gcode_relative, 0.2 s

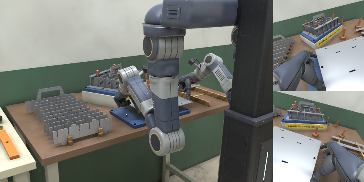R 419 -188 53, 1 41 -91, 100 -6 -2, 68, tips 8 -12 122, 17 106 124, 5 35 73, -9 33 67, -20 34 63. L 419 100 53, 1 -42 -91, -100 -6 1, 68, tips 8 12 122, 16 -106 124, 6 -35 72, -9 -33 67, -20 -34 63. Base. Camera -590 766 505, 79 -54 -30, -56 -83 0

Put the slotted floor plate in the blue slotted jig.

T1 G91 G1 X0.2 Y29.5 Z-7.2 A0.0 B0.0 C0.0 S67.9
T2 G91 G1 X0.2 Y29.5 Z-7.4 A0.0 B0.0 C0.0 S67.3
